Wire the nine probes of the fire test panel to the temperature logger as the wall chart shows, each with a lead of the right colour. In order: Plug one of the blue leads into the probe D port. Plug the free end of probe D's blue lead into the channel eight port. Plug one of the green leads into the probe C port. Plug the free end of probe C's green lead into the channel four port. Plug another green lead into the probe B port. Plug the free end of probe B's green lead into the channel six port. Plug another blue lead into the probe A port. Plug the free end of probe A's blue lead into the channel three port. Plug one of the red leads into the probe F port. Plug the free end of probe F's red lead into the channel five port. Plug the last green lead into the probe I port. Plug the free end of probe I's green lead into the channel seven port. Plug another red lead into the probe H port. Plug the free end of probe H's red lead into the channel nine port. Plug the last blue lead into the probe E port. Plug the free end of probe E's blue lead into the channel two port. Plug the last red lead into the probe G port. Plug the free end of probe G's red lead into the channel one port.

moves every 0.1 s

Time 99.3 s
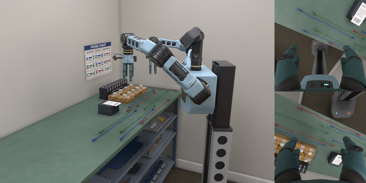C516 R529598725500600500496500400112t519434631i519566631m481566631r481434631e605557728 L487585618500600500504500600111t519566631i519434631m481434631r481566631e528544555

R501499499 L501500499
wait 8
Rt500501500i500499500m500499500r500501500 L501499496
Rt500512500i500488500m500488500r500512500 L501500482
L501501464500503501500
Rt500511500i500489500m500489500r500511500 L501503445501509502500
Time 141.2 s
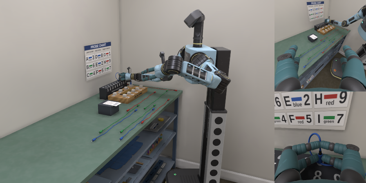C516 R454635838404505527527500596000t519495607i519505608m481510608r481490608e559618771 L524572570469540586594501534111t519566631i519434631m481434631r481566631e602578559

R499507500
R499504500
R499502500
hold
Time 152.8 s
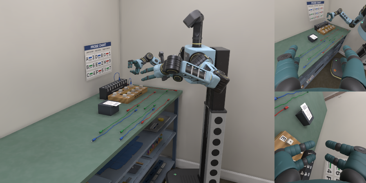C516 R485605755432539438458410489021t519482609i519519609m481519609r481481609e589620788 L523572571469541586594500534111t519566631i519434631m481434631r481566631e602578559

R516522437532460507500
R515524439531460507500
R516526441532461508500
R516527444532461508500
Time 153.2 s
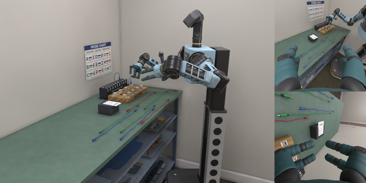C516 R490613733457559431481420443021t519482609i519519609m481519609r481481609e579615790 L523572571469541586594500534111t519566631i519434631m481434631r481566631e602578559

R517528448532461508500
R518529452531461508500
R519530456531461508500
R521531461532461508500
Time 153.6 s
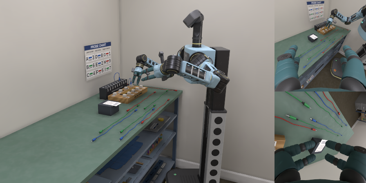C516 R497624716479580443520447418021t519482609i519519609m481519609r481481609e566612787 L523572571469541586594500534111t519566631i519434631m481434631r481566631e602578559

R522532467532461507500
R523533473531461506500
R525535479530461505500
R526538485530460504500
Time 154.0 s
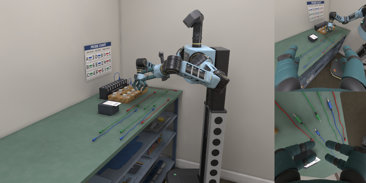C516 R504636706493595469561480423021t519482609i519519609m481519609r481481609e555609779 L523572571469541586594500534111t519566631i519434631m481434631r481566631e602578559

R527541492527462502500
R527543498524465499500
R522539501517473498500
R514531502510484498500
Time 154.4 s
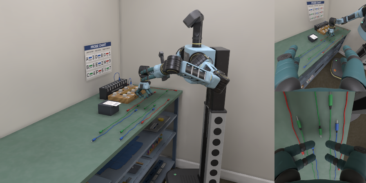C516 R513650705499600497588500452021t519482609i519519609m481519609r481481609e550609773 L523572571469540586594500534111t519566631i519434631m481434631r481566631e602578559

R507520502504493499500
R503511502
hold
hold
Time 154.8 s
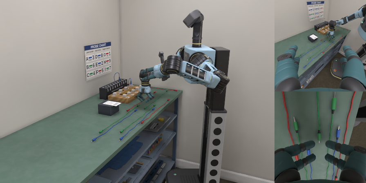C516 R515656705500600500591500458021t519482609i519519609m481519609r481481609e551610772 L523572571469540586594500534111t519566631i519434631m481434631r481566631e602578559

hold
R501500502t500501500i500499500m500499500r500501500
R503507507t500505500i500495500m500495500r500505500
R506515514
R508526521t500505500i500495500m500495500r500505500
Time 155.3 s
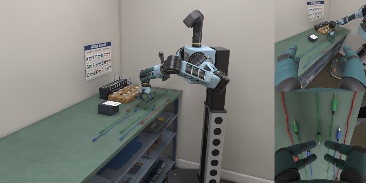C516 R515658707500600500591500458014t519485609i519516609m481515609r481485609e552610774 L523572571469540586594500534111t519566631i519434631m481434631r481566631e602578559

R509532524t500501499i500498499m500498499r500502499
R507531518500499500500t500504497i500494496m500494496r500506496
R504525510t500501500i500497499m500498499r500502499
R502520503t500504498i500494497m500495497r500505497
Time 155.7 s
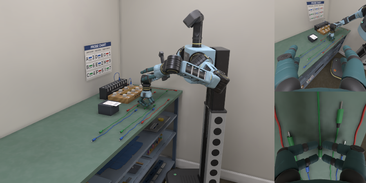C516 R517667713500600500591500458008t519488607i519512608m481512607r481488607e557612778 L523572571469540586594500534111t519566631i519434631m481434631r481566631e602578559

R501516501t500498502i500502502m500502502r500498502
R501510501t500499501i500502502m500501502r500499502
R501505501m500502503
Rr500499503
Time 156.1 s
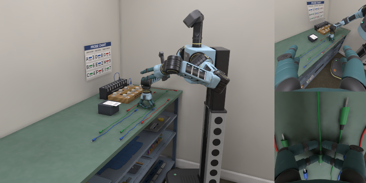C516 R517671713500600500591500458008t519488609i519511609m481511607r481489608e558613778 L523572571469540586594500534111t519566631i519434631m481434631r481566631e602578559

Rm500502503r500499502
Rm500502503
hold
hold
Rm500500502
R501503501
hold
Ri500500501r500500502
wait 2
R500504502t500505501i500495501m500500501r500500501
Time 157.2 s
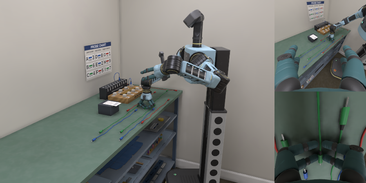C516 R517672713500600500591500458008t519488609i519512609m481512609r481488609e558613778 L523572571469540586594500534111t519566631i519434631m481434631r481566631e602578559

R500505502i500495500m500501500r500499500
Rt500505500i500495500m500501500
Rt500505500i500495500
R501505501t500501500i500500501
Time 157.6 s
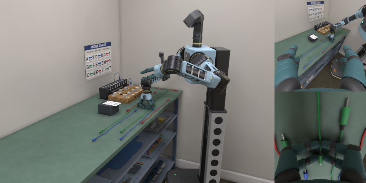C516 R517672713500600500591500458000t519493609i519508609m481513608r481488608e558613778 L523572571469540586594500534111t519566631i519434631m481434631r481566631e602578559

Rt500503497i500494496m500494496r500507496
R501504501t500507494i500488491m500487492r500513492
R501501501t500510492i500484487m500484488r500516488
R501495501i500485488
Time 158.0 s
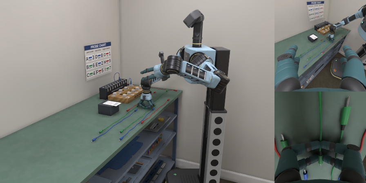C516 R517672713500600500591500458000t519494607i519507607m481511607r481490607e558613778 L523572571469540586594500534111t519566631i519434631m481434631r481566631e602578559

R501488501
R503481501
R504478503502499501500
R498479512507496505500
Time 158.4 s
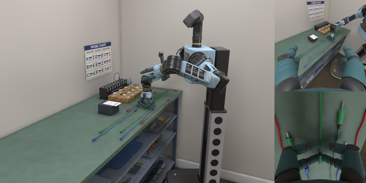C516 R518667713499600500591501459000t519494607i519506607m481510607r481490607e557612779 L523572571469540586594500534111t519566631i519434631m481434631r481566631e602578559

R489482524513492509500
R475483537518489513500
R463481546521488516500
R456478551522489518500
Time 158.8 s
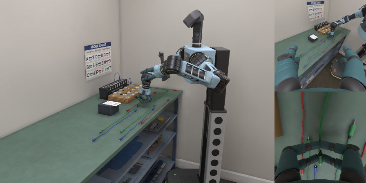C516 R510661724485597517594519470000t519494607i519506607m481510607r481490607e555607782 L523572571469540586594500534111t519566631i519434631m481434631r481566631e602578559

R453475553522489518500
R454472554522490517500
R455470554523491515500
R458468555524492514500
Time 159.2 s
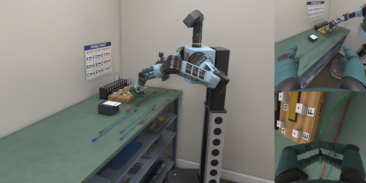C516 R494652741464586537590542489000t519494607i519505607m481510607r481490607e553599787 L523572571469540586594500534111t519566631i519434631m481434631r481566631e602578559

R460467557525493512500
R464467559526493510500
R467467562528494507500
R473470566531495503500
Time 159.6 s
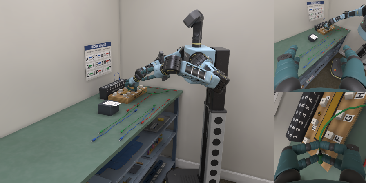C516 R480641761451567556584553511000t519494607i519505607m481510607r481490607e553592791 L523572571469540586594500534111t519566631i519434631m481434631r481566631e602578559

R479474569534497498500
R486482572537500492500
R493490575540502487500
R498498577542505482500
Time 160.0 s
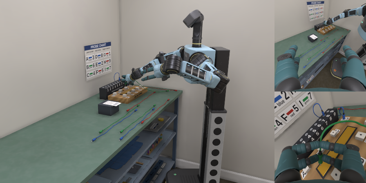C516 R474634785453543578587538531000t519494607i519505607m481510607r481490607e553588793 L523572571469540586594500534111t519566631i519434631m481434631r481566631e602578559

R501503575541507481500
R500505567537507483500
R498508555530506488500
R498511536520504493500
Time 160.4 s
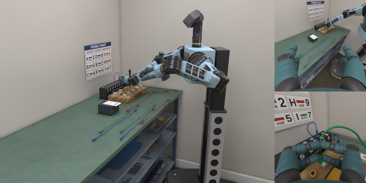C516 R473634808466513593594505534000t519494607i519505607m481510607r481490607e551590790 L523572571469541586594500534111t519566631i519434631m481434631r481566631e602578559

R499514519
R501512507504500499500
hold
hold
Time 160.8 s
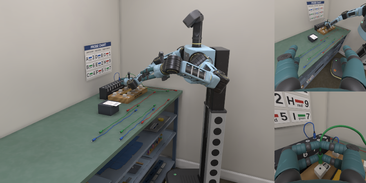C516 R473638813467505594594500533000t519494607i519505607m481510607r481490607e549593787 L523572571469541586594500534111t519566631i519434631m481434631r481566631e602578559

hold
hold
hold
hold
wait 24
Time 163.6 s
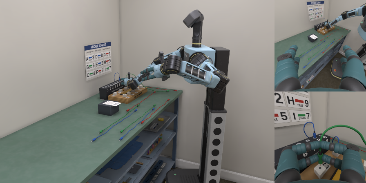C516 R473638813467505594594500533000t519494607i519505607m481510607r481490607e549593787 L523572571469540586594500534111t519566631i519434631m481434631r481566631e602578559

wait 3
R501500501
R500502501
R500505501
R500506501
R500507501
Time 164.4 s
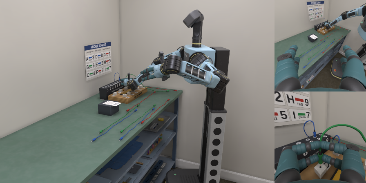C516 R472640813467505594594500533000t519494607i519505607m481510607r481490607e549594786 L523572571469540586594500534111t519566631i519434631m481434631r481566631e602578559

R501507501
R501507501
R501507501
R501507501
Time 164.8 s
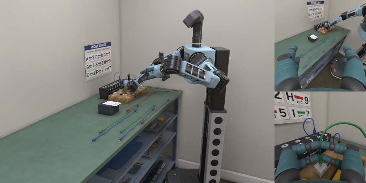C516 R472642813467505594594500533000t519494607i519505607m481510607r481490607e549595785 L523572571469540586594500534111t519566631i519434631m481434631r481566631e602578559

R501507500
R501508501
R501509501
R501509501
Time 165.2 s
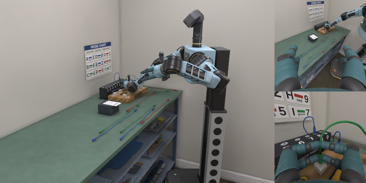C516 R472644813467504594594500533000t519494607i519505607m481510607r481490607e548596784 L523572571469540586594500534111t519566631i519434631m481434631r481566631e602578559

R501510501
R501510501
R501510502
R501506502
R501504502
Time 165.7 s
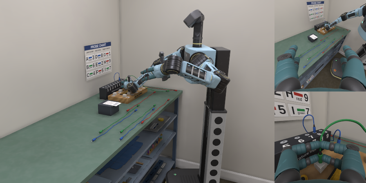C516 R472645813467505594594500533000t519494607i519505607m481510607r481490607e548597782 L523572571469540586594500534111t519566631i519434631m481434631r481566631e602578559

R501501502
R501499502
R501498502
hold
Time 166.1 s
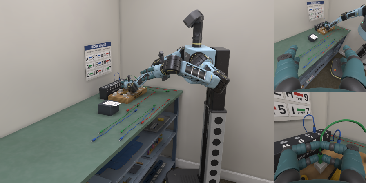C516 R472645813467505594594500533000t519494607i519505607m481510607r481490607e548597783 L523572571469540586594500534111t519566631i519434631m481434631r481566631e602578559

hold
hold
Rt500507494i500489490m500488491r500512490
Rt500499499i500499497m500496497r500504497
